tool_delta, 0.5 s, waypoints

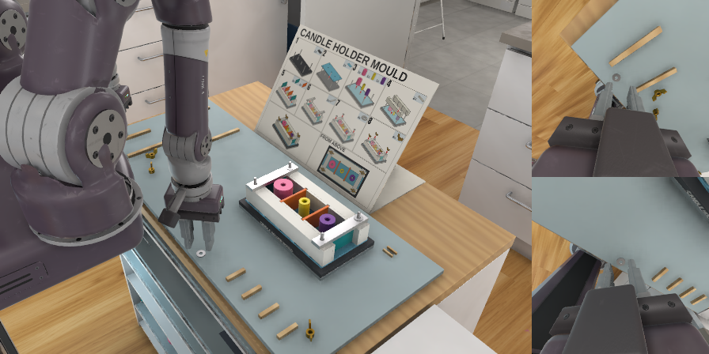R -127 640 643, 0 100 0, 99 0 -14, 28. L -369 624 994, 0 100 -1, 99 0 -15, 28. Base. Camera 687, 0 61 80, 100 0 0

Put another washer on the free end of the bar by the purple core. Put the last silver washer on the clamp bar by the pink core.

R499501499500500501500 L505489516500501500500 B500500500
